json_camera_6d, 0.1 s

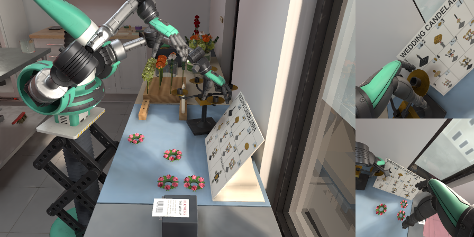R -33 -230 1029, -1 89 46, 97 12 -20, 96, tips 15 -12 123, 21 106 124, 4 106 125, -13 107 122, -28 104 102. L 175 -89 1299, -1 87 49, -97 -12 20, 96, tips 15 9 124, 24 -102 126, 6 -102 125, -10 -41 65, -21 -39 59. Base. Camera 743, 1 -89 -46
{"right": {"position": [-0.033, -0.230, 1.029], "rotation": [0.231, -0.448, 0.863, 0.973, 0.118, -0.199], "gripper": 0.096, "thumb": [0.015, -0.012, 0.123], "index": [0.021, 0.106, 0.124], "middle": [0.004, 0.106, 0.125], "ring": [-0.013, 0.107, 0.122], "little": [-0.028, 0.104, 0.102]}, "left": {"position": [0.175, -0.089, 1.299], "rotation": [-0.235, 0.472, -0.850, -0.972, -0.124, 0.200], "gripper": 0.096, "thumb": [0.015, 0.009, 0.124], "index": [0.024, -0.102, 0.126], "middle": [0.006, -0.102, 0.125], "ring": [-0.010, -0.041, 0.065], "little": [-0.021, -0.039, 0.059]}, "base": [0.000, 0.000, 0.000]}

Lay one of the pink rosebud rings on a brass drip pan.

{"right": {"position": [-0.033, -0.230, 1.029], "rotation": [0.231, -0.448, 0.863, 0.973, 0.118, -0.199], "gripper": 0.096, "thumb": [0.015, -0.012, 0.123], "index": [0.021, 0.106, 0.124], "middle": [0.004, 0.106, 0.125], "ring": [-0.013, 0.107, 0.122], "little": [-0.028, 0.104, 0.102]}, "left": {"position": [0.175, -0.093, 1.297], "rotation": [-0.235, 0.473, -0.849, -0.972, -0.124, 0.200], "gripper": 0.096, "thumb": [0.015, 0.010, 0.124], "index": [0.024, -0.103, 0.126], "middle": [0.006, -0.103, 0.125], "ring": [-0.010, -0.041, 0.065], "little": [-0.021, -0.039, 0.059]}, "base": [0.000, 0.000, 0.000]}
